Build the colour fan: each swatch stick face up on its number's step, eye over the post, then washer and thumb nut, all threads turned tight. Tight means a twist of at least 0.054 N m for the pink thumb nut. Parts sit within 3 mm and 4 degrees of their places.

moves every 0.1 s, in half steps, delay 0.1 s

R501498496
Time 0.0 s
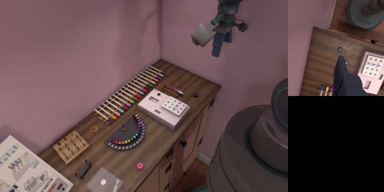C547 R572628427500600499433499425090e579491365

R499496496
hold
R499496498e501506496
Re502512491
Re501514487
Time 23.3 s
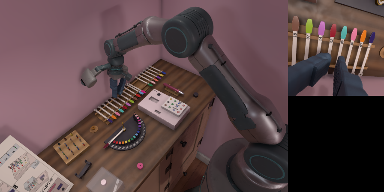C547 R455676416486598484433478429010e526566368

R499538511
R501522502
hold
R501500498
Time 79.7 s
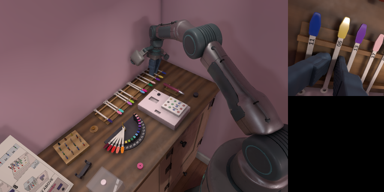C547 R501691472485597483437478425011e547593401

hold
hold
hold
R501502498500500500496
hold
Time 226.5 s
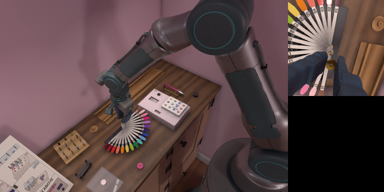C547 R467672379492599508431488571016e535544340

R502508499
hold
R504498499
hold
R501498498
R498498494
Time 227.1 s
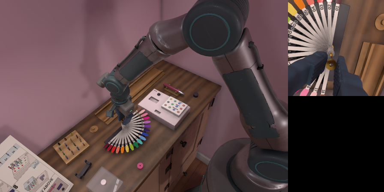C547 R467675379492599509431488571016e534545341

R497500490
R498500492
R501500496498500501500
hold
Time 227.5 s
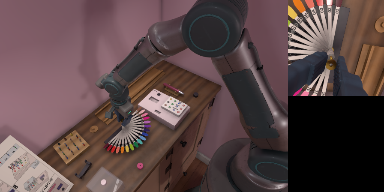C547 R466675378492599509431488571016e533545340

hold
hold
R499500498
R499502496
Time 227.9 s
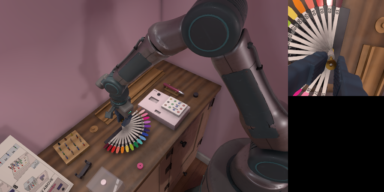C547 R466675378492599508431488571016e533545340

R499504496
R501506498
R502508499
R502508501
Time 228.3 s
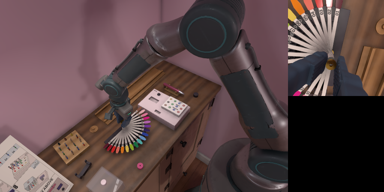C547 R465677377492599508431488571016e532546340

R502506501
R502506499
R502506499
R502506499
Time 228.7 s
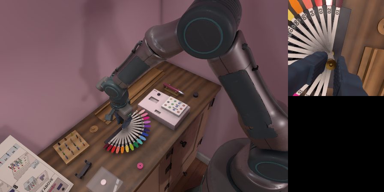C547 R465679377492599508431488571016e531547341

hold
R504500499500500500505
hold
hold
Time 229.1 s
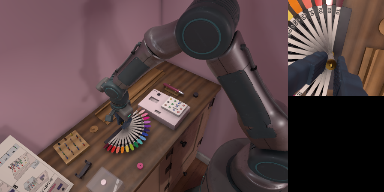C547 R465680377492599508431488571016e531547341

R502498499
hold
hold
R501496502
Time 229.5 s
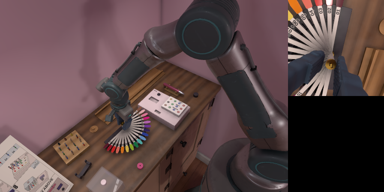C547 R465680377492599508431488571021e530547341

hold
hold
hold
R502484499
R503468497500500500511
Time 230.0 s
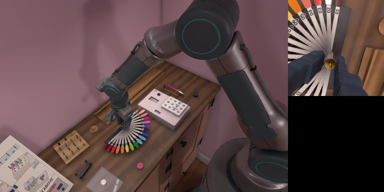C547 R465680378492599508431488571021e530547341

R507446494500496500500
R511434487502488499500
R520446472501476498500
R529468453501462496500
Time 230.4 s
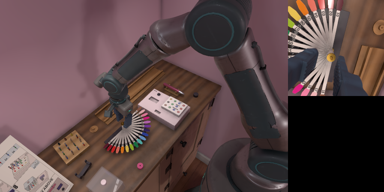C547 R466670376491599509428488569032e536543338

R536486433498444494500
R542494417498430492500
R547498403498420492500
R546502393498414494500
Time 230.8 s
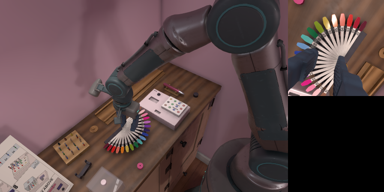C547 R473666364493600506408491537032e543538332

R541514390497412495500
R537530395497418495500
R526548410497430497500
R520562427496444499500
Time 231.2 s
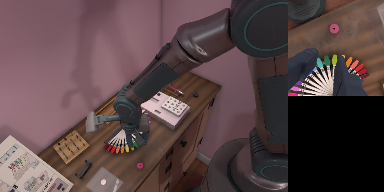C547 R481669342495600501403495477032e547535324

R513564449496462499500
R508558469496478499500
R504542484498490501500
R505526495
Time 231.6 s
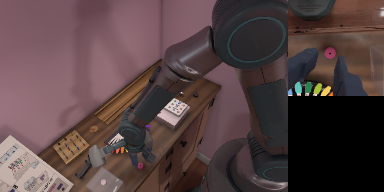C547 R484682330496600498414496449032e539538322

hold
hold
hold
R501504502500508500500
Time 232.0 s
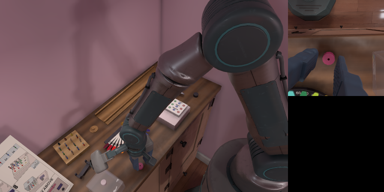C547 R484686330496600498415495448032e536540322

R499508504500518500500
R498510507500522500500
R500510506498522501500
R501514504
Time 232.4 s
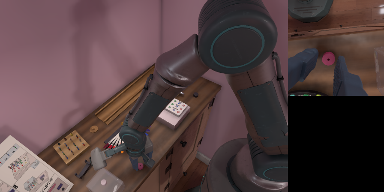C547 R483687330496600498410495457032e534541323

R502518501501506502500
R504518499
R504516501500500500500
R504510501
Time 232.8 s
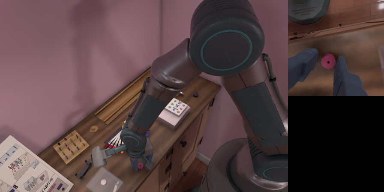C547 R483691331495600498407495463032e531543324

R502506501
hold
R502504499500500500467
hold
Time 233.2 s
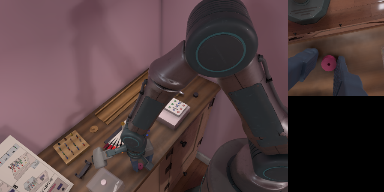C547 R484693331495600498407495463032e530544324

hold
hold
hold
hold
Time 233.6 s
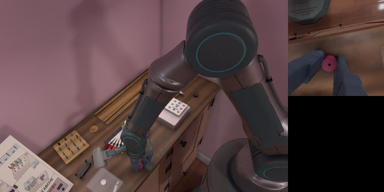C547 R484693331495600498407495463022e530544324

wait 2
R504492499
R502476501
R502446506500494500500
R501420512500488500500
R498406523502476499500
